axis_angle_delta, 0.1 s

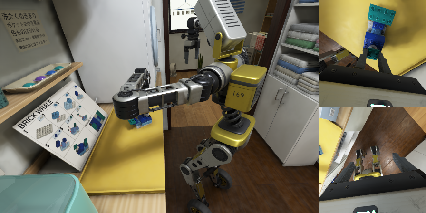R 311 -142 290, 0 0 -100, 0 -100 0, 110. L 352 267 99, 0 0 -100, 95 -31 0, 31. Base. Camera -214 734 571, 59 -61 -53, -74 -67 -6

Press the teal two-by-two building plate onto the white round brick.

right position: 0.0 0.0 0.0
left position: 0.0 0.1 -0.3; gripper: 0.0
base: 0.0 0.0 0.0
